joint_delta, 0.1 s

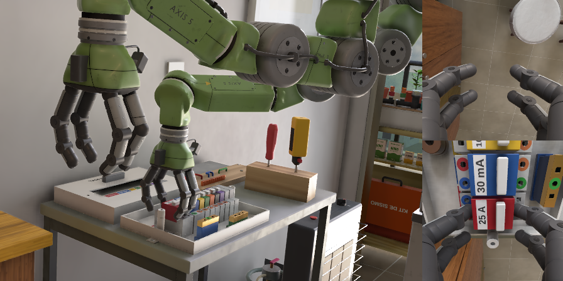R joints -50 28 26 34 147 106 15, 423 227 906, -1 2 -100, -100 -3 1, 42, tips 20 -28 147, 18 30 148, -18 37 147, -18 -37 146. L joints 74 1 82 34 107 162 39, 207 644 1125, 0 0 -100, -99 -11 0, 39, tips 18 28 146, 18 -27 146, -18 -27 146, -18 28 147. Torso joints 835. Base. Camera -324 1145 1313, 57 -80 -21, -80 -59 8

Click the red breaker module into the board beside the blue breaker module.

R499496503502498502501503t500499499i500501499m500503500r500497500 L500501498501500499501499t500500500i500500500m500500500r500500500 B500500500
